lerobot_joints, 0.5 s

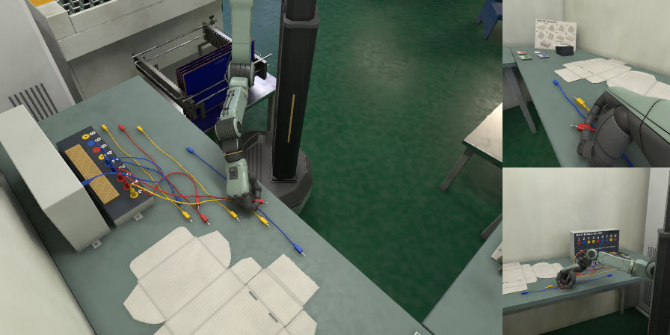R joints -85 10 92 20 -60 16, 20 596 759, -48 12 -87, 25 97 0, 0, tips 22 42 129, 24 69 131, 8 52 78, -14 50 70. Torso joints 595. Base. Camera 28 1259 1761, 1 -63 -78, -100 -2 0
{"j1.pos": -85.3, "j2.pos": 9.6, "j3.pos": 92.3, "j4.pos": 19.9, "j5.pos": -59.8, "j6.pos": 16.3, "grip.pos": 0, "thumb_x.pos": 22.0, "thumb_y.pos": 42.3, "thumb_z.pos": 128.6, "index_x.pos": 24.5, "index_y.pos": 68.8, "index_z.pos": 131.3, "middle_x.pos": 7.9, "middle_y.pos": 51.6, "middle_z.pos": 78.4, "ring_x.pos": -13.5, "ring_y.pos": 49.9, "ring_z.pos": 70.2, "t1.pos": 595.4, "forward.pos": 0.0, "left.pos": 0.0, "turn_left.pos": 0.0}

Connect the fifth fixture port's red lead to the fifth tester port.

{"j1.pos": -83.1, "j2.pos": 8.9, "j3.pos": 98.4, "j4.pos": 19.5, "j5.pos": -65.0, "j6.pos": 20.7, "grip.pos": 0, "thumb_x.pos": 26.8, "thumb_y.pos": 71.6, "thumb_z.pos": 109.4, "index_x.pos": 31.6, "index_y.pos": 39.7, "index_z.pos": 109.3, "middle_x.pos": 7.9, "middle_y.pos": 54.5, "middle_z.pos": 75.5, "ring_x.pos": -13.5, "ring_y.pos": 50.8, "ring_z.pos": 67.9, "t1.pos": 595.3, "forward.pos": 0.0, "left.pos": 0.0, "turn_left.pos": 0.0}
